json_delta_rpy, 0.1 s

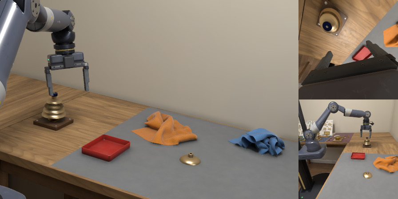R 647 2 947, -8 -17 -98, 61 -78 9, 110. Base. Camera -688 -541 1403, 93 19 -31, 22 -97 8

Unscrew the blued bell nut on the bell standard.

{"arm": {"position": {"x": 7.2, "y": 10.5, "z": 4.8}, "rotation": {"roll": 1.4, "pitch": -1.5, "yaw": -3.9}}}
